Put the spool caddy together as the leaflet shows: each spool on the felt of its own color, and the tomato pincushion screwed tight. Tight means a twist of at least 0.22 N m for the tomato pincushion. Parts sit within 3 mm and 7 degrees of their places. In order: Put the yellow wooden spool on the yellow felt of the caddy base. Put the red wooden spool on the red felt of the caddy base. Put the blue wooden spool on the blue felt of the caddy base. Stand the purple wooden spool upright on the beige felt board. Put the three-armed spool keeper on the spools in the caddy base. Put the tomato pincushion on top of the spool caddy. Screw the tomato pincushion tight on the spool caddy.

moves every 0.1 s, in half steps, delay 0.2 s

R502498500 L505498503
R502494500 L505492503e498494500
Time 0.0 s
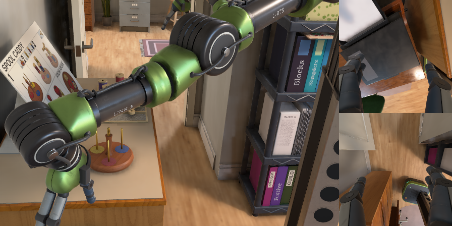C528 R517635723492600506598507518126t500425646i512574647m488574647e579601649 L459634388494600498539504592126t500575645i512426647m488426647e521557426

R502480501e498480500 L505478503e498480500
R502462501e498462500 L504460501e499466502
R504446501e499450502 L504444501e500458502
R504436499e497444503 L505434503e498446500
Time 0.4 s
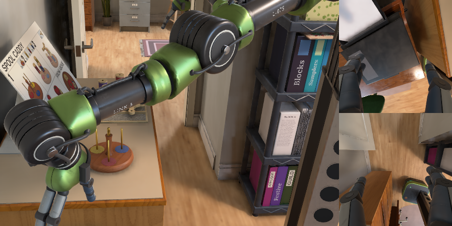C528 R517632723492600506598507518126t500425646i512574647m488574647e578598649 L459631387495600498539504592126t500575645i512426647m488426647e521554426

R504436499e497442503 L507434503e498440500
R502442500e498442500 L505440503e498442500
R502458500e498446499 L505456503e498442500
R502476500e498464499 L505474503e498462500
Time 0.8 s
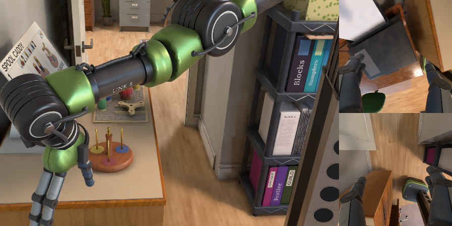C528 R517623723492600506598507518126t500425646i512574647m488574647e578591649 L459621387495600498539504592126t500575645i512426647m488426647e521547426

L505488503
hold
hold
hold
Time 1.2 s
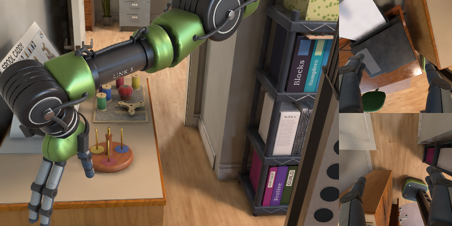C528 R517619723492600506598507518126t500425646i512574647m488574647e579585649 L459617388494600498539504592126t500575645i512426647m488426647e521540426

hold
R499498486500496502500t500504500i500496500m500496500 L506496501t500496500i500504500m500504500
R492500467502492501500t500512500i500488500m500488500 L503498497499496502500t500488500i500512500m500512500
R483504436503484503500 L489506498494478501500t500488500i500512500m500512500
R474504409505476505500t500511499i500490499m500490499 L475518500490462502500t500489500i500511500m500511500
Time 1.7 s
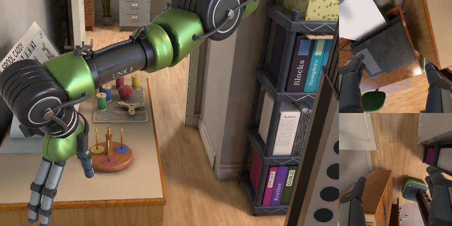C528 R517619722492599506598507519126t500428646i512571647m488571647e579586647 L459617387494600498539504592126t500572646i512429647m488429647e521540426

R469506386505470505500t500511499i500489499m500489499 L474520504490460502500t500489500i500511500m500511500
R465506377505468505500t500511500i500489500m500489500 L483516506491468504500t500489500i500511500m500511500
R464506373505466505500t500512500i500488500m500488500 L488518509491470506500t500489500i500511500m500511500
R463508371505466505500t500513500i500487500m500487500 L489524513492466508500t500489500i500511500m500511500
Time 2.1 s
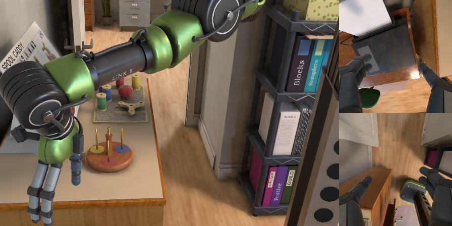C528 R512620706488599508594509533095t500444645i512555646m488555646e580593637 L455620387494600492521509597095t500557646i512445647m488445647e521545428

R465508371506466507500t500512500i500488500m500488500 L488530517491460512500t500498500i500502500m500502500
R463508371504466507500t500512500i500488500m500488500 L489532521491458514500t500488499i500509499m500509499
R464508373504466507500t500512500i500488500m500488500 L493532530492458518500t500500499i500500499m500500499
R464506373505466505500t500511500i500488500m500488500 L501528539493460522500t500489499i500509500m500509500
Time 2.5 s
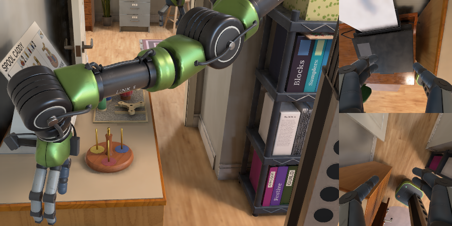C528 R505621684483598509585510551065t500458645i512541646m488541646e581599624 L452624389492599485500515599076t500547646i512454647m488454647e526562434

R464508373505466505500t500507499i500495499m500495499 L514522550493460524500t500501500i500501500m500501500
R464506373506466507500t500502500i500498500m500498500 L529514561496462528500
R464508373504466507500t500506499i500496499m500496499 L546500573497462530500i500498500m500498500
R466508372504466507500t500514496i500489498m500489498 L561488586500464533500
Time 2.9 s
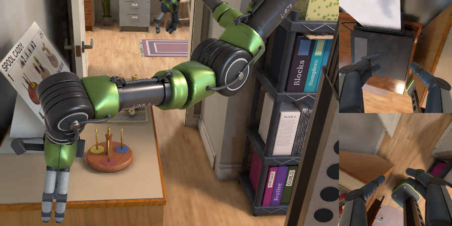C528 R498622662479597509573510568042t500470645i512530646m488530646e583603614 L452629395484596478474517595063t500540645i512460646m488460646e537581444

R466508372506466507500t500502500i500498500m500498500 L576472595502468533500
R466508372506466507500t500496501i500502501m500502501 L585460599502472533500
R464506373506466507500t500493502 L587452597503478530500
R464506373505466505500 L582450587502482526500
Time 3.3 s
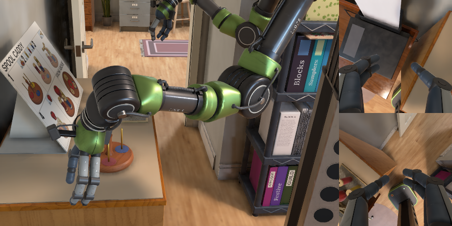C528 R492624640473596508558509581030t500477644i512524645m488524645e585605607 L462627409472592473452511587067t500543645i512458646m488458646e557599460

R463506379505468505500 L568456570503488520500
R467506387503470505500 L551466550501492514500
R474506409503476505500 L529480526
R482504432501482504500 L513490511501498504500
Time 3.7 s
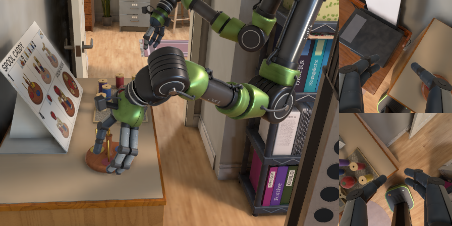C528 R485625618469595506540507591038t500472645i512527646m488527646e584605602 L475619424461587471443502582067t500543645i512458646m488458646e572606472

R491502461
R496498482500494502500
R501498498
hold
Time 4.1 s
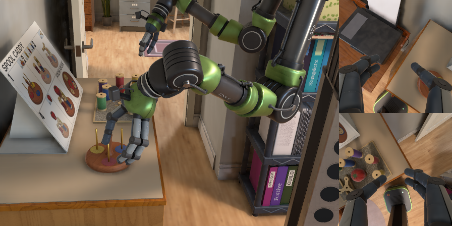C528 R481626607467594504531507595038t500472645i512527646m488527646e583605600 L477617426459587471441500581067t500543645i512458646m488458646e574606473

R503498503498500500500
R502498501
hold
hold
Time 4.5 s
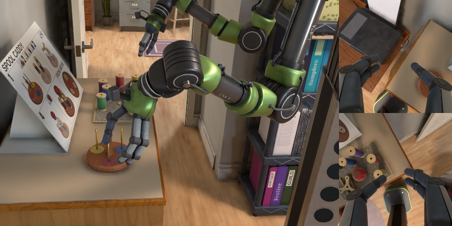C528 R481626607467594504530507595038t500472645i512527646m488527646e583605600 L477617426459587471441500581067t500543645i512458646m488458646e574606473

hold
hold
R504498501 L504496501
hold
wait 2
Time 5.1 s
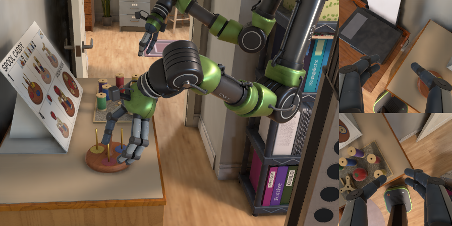C528 R481626607467594503530507595038t500472645i512527646m488527646e583605600 L477617426459587471442500581067t500543645i512458646m488458646e574606473

B500501500
B501509500
R502498501 B504522500
B506533500
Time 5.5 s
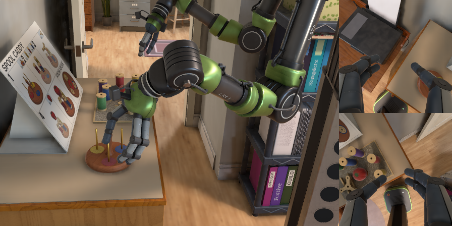C528 R482626607467594503530507595038t500472645i512527646m488527646e583605600 L477617426459587471441500581067t500543645i512458646m488458646e574606473

B506536500
B504529501
B502515501
hold
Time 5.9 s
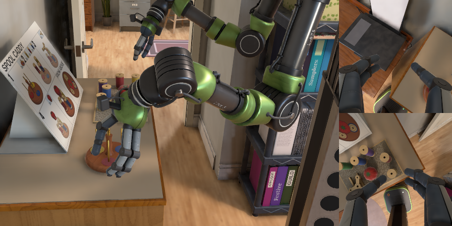C528 R476625591467594504530507595038t500472645i512527646m488527646e578605585 L472618410460587471441500581067t500543645i512458646m488458646e569606458

hold
hold
hold
hold
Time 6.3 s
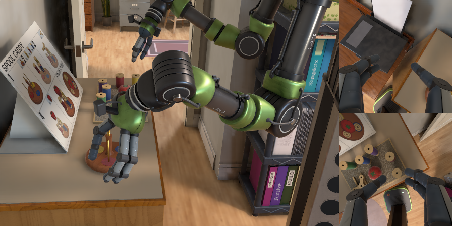C528 R477626594466594503530508595038t500472645i512527646m488527646e578605585 L473616412459586470441500581067t500543645i512458646m488458646e570607458

hold
hold
L504498501
hold
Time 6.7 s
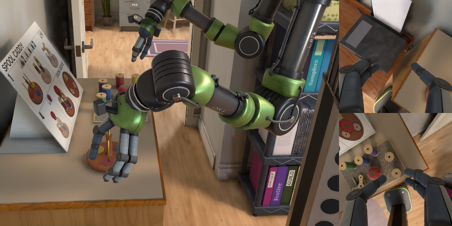C528 R476626591467594503530507595038t500472645i512527646m488527646e578605585 L472618410460587471441500581067t500543645i512458646m488458646e569606457

hold
hold
hold
R501508496
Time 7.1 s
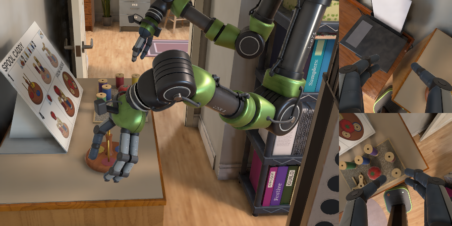C528 R477626592467594503530508595038t500472645i512527646m488527646e578605585 L473617411459587471441500581067t500543645i512458646m488458646e569606458

R501520496
R501538498
R502548500502500500500
R502548501
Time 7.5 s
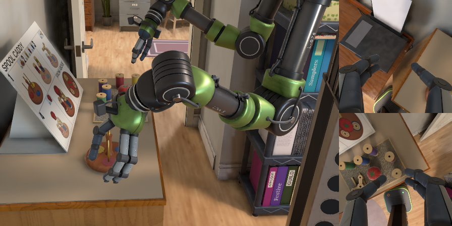C528 R476628591467594503530507595038t500472645i512527646m488527646e579605585 L473617410460587471441500581067t500543645i512458646m488458646e569606457

R502538501
R502526500 L502498501
R502518500
R502510500
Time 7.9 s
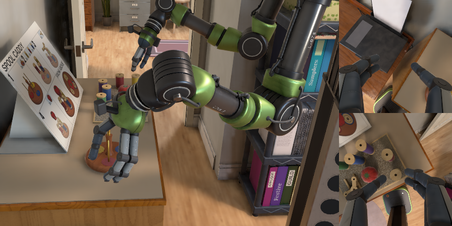C528 R476636591467594504530506595038t500472645i512527646m488527646e581606584 L473617411459587471441500581067t500543645i512458646m488458646e569606457

hold
hold
hold
R502510500
R501522498498500500500
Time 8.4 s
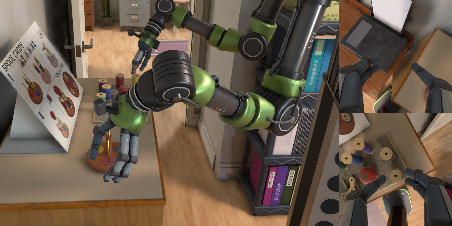C528 R476637591467594504530506595038t500472645i512527646m488527646e581606584 L473617410459587471441500581067t500543645i512458646m488458646e569606457

R501538498
R502548500
R502546500
R502538500
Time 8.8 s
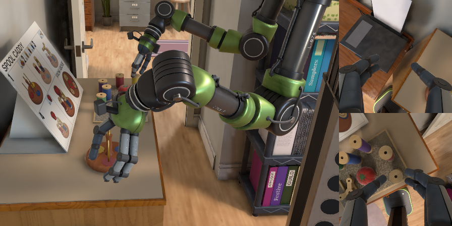C528 R476643591467594503530507595038t500472645i512527646m488527646e582606583 L473617410459587471441500581067t500543645i512458646m488458646e569606457

R502526500
R502514501
R502506501
hold
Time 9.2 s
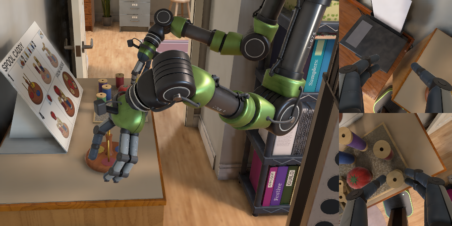C528 R476648591467594503530507595038t500472645i512527646m488527646e583606583 L473617410459587471441500581067t500543645i512458646m488458646e569606457

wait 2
Rt500504500i500496500m500496500
hold
Rt500504500i500495500m500495500
Rt500504500i500496500m500496500
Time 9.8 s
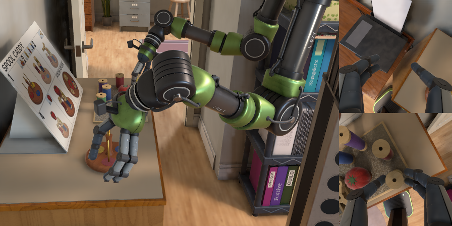C528 R476649591467594503530507595033t500475645i512525646m488525646e583606583 L473617410459587471441500581067t500543645i512458646m488458646e569606457

Rt500504500i500496500m500496500
Rt500504500i500496500m500496500
Rt500500501i500499500m500499500
Rt500505498i500496499m500496499
Rt500511495i500492497m500492497
Rt500515494i500489496m500489496
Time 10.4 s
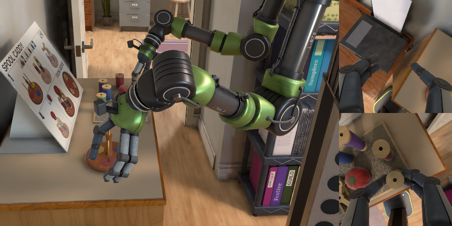C528 R476649591467594503530507595027t500477646i512521647m488521647e583606583 L473617410459587471441500581067t500543645i512458646m488458646e569606457

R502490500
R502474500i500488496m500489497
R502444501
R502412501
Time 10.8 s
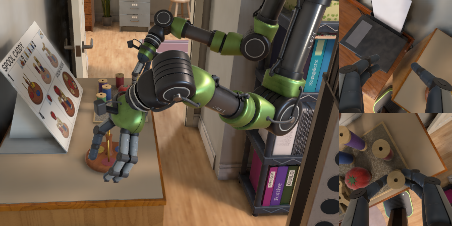C528 R476648591467594503530507595023t500480644i512521646m488520646e583606583 L473617410459587471441500581067t500543645i512458646m488458646e569606457

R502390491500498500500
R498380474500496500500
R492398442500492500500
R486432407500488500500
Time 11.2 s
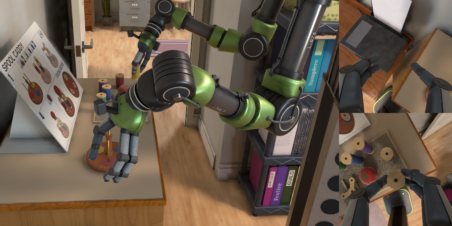C528 R476633590467594503530507595023t500480644i512521646m488520646e579605584 L473617410459587471441500581067t500543645i512458646m488458646e569606457

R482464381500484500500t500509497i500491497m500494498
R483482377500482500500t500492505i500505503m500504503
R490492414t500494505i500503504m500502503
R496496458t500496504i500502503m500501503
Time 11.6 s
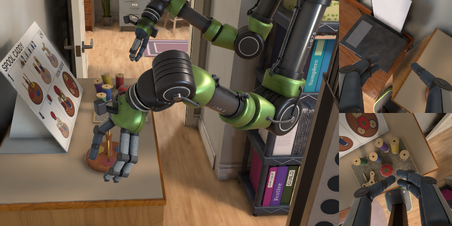C528 R473622574466594501523507597000t500493640i512509643m488509643e574604581 L473617410459587471441500581067t500543645i512458646m488458646e569606457

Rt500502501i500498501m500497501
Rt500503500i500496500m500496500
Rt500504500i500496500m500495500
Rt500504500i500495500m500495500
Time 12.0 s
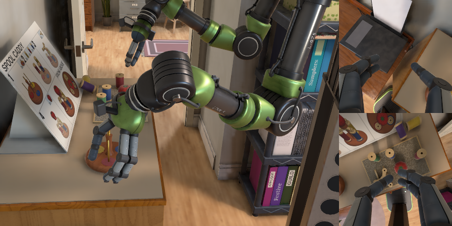C528 R472621566466594500519507598008t500487645i512513646m488511647e573604579 L473617410459587471441500581067t500543645i512458646m488458646e569606457

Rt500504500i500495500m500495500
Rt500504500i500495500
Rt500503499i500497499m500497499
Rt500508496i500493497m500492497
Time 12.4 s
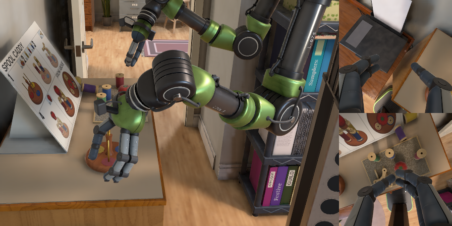C528 R472621566466594500519507598000t500492645i512507647m488505647e573604579 L473617410459587471441500581067t500543645i512458646m488458646e569606457

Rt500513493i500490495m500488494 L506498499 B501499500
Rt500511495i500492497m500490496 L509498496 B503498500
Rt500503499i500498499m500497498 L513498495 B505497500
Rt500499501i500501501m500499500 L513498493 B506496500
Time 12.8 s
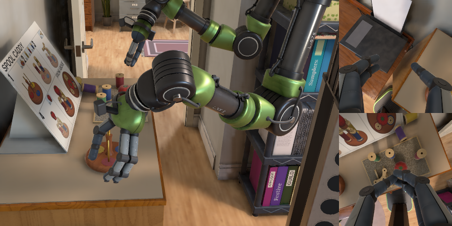C528 R472621566466594500519507598000t500496643i512503645m488502646e573604580 L473617410459587471441500581067t500543645i512458646m488458646e569606458

L516498490 B508496500
Rm500499500 L522498487 B509495500
Ri500499499 L524498482 B510494500
Rt500502499m500498499 L528498481 B511493500
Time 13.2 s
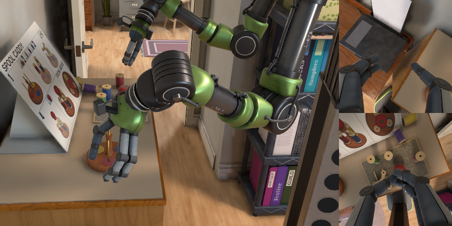C528 R469621568466594500519507598000t500495644i512504646m488503646e570604582 L472617411459587471441500581067t500543645i512458646m488458646e567607460

L530498480 B512493500
L532498478 B513492500
Rt500501500i500499500 L532498478 B513492500
L531498476 B514492500
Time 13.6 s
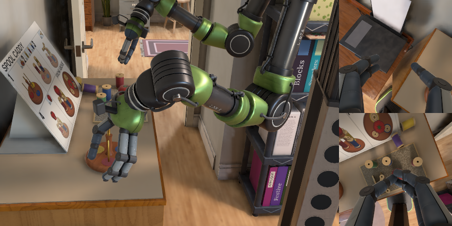C528 R464621572466594500519507598000t500495644i512504646m488503646e565604586 L472617411459587471441500581067t500543645i512458646m488458646e564607464

L533498476 B514492500
L533498474 B514492500
L533498476 B513492500
L533498476 B513492499
